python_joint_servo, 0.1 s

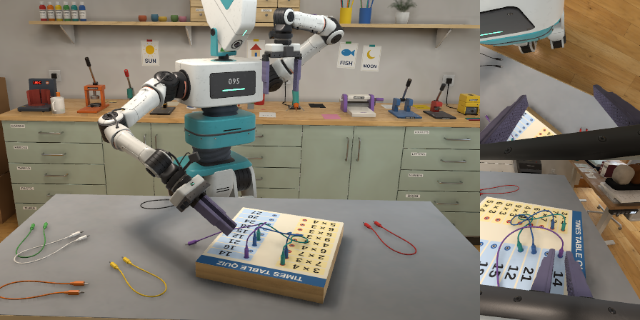R joints 58 56 -64 69 -69 39 -48, 671 -328 127, 63 49 -60, 62 -78 1, 20. L joints 141 38 -93 116 -42 97 -100, 277 128 413, 0 0 -100, 0 100 0, 128. Torso joints 376. Base. Camera 1597 -873 660, -81 50 -30, 53 85 1
right.servo_j([1.005, 0.979, -1.114, 1.209, -1.207, 0.681, -0.846])
right.gripper.move(0.020)
left.servo_j([2.454, 0.669, -1.626, 2.029, -0.727, 1.700, -1.743])
left.gripper.move(0.128)
torso.move(0.376)
base.move(0.000, 0.000, 0.000)

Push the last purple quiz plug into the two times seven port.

right.servo_j([1.230, 0.986, -1.253, 1.267, -1.423, 0.909, -0.557])
right.gripper.move(0.027)
left.servo_j([2.453, 0.670, -1.626, 2.029, -0.728, 1.700, -1.744])
